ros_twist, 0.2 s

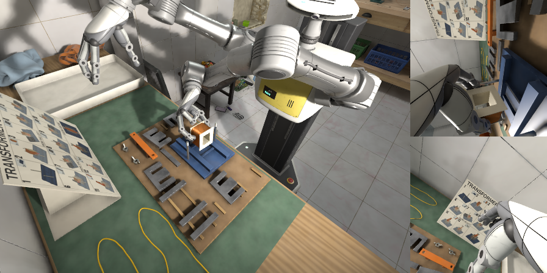R 692 -210 326, 0 0 -100, 100 0 0, 104, tips 9 -10 133, 25 112 135, 7 113 135, -11 113 131. L 534 -54 107, 1 87 -49, -100 -3 -8, 57, tips 13 -14 134, 26 -87 136, 7 -87 135, -11 -47 60. Base. Camera 844 303 602, -46 -49 -74, -75 66 3

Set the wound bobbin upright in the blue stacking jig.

right_twist: {linear: {x: 0.000, y: 0.002, z: 0.000}, angular: {x: 0.00, y: 0.00, z: 0.00}}
right_gripper: {position: 0.104}
right_thumb: {thumb_x: 0.000, thumb_y: 0.000, thumb_z: 0.000}
right_index: {index_x: 0.000, index_y: 0.000, index_z: 0.000}
right_middle: {middle_x: 0.000, middle_y: 0.000, middle_z: 0.000}
right_ring: {ring_x: 0.000, ring_y: 0.000, ring_z: 0.000}
left_twist: {linear: {x: 0.001, y: 0.002, z: -0.037}, angular: {x: 0.00, y: 0.00, z: 0.00}}
left_gripper: {position: 0.042}
left_thumb: {thumb_x: 0.000, thumb_y: 0.000, thumb_z: 0.000}
left_index: {index_x: 0.000, index_y: 0.000, index_z: 0.000}
left_middle: {middle_x: 0.000, middle_y: 0.000, middle_z: 0.000}
left_ring: {ring_x: 0.000, ring_y: 0.000, ring_z: 0.000}
cmd_vel: {linear: {x: 0.000, y: 0.000}, angular: {z: 0.00}}
